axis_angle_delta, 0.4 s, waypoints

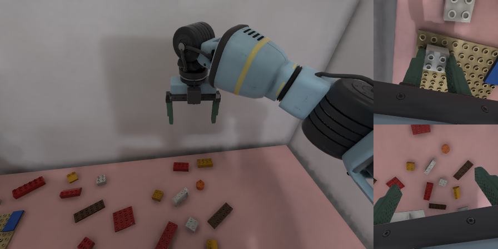R 590 -34 313, 0 0 -100, 0 -100 0, 110. L 445 664 30, 1 0 -100, 13 -99 0, 31. Base. Camera 174 -3 634, 77 -3 -63, -3 -100 0

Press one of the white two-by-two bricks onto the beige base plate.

right position: 0.1 0.0 0.0; rotation: 0.07 -1.00 0.06 0.3
left position: -0.2 0.0 -0.2; rotation: 0.10 -0.10 -0.99 0.5; gripper: 0.1
base: 0.0 0.0 0.0
